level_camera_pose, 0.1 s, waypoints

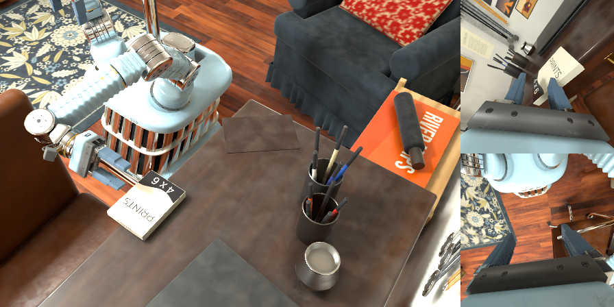R -427 668 1043, 0 100 0, 81 0 -59, 94. L -225 783 569, 86 17 -49, -35 89 -30, 46. Camera 849, 3 77 63, 100 -4 0
R393667511500600500581500441094 L444696392586517451465589470046

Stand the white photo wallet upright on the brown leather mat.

L441701393585509448481597485046
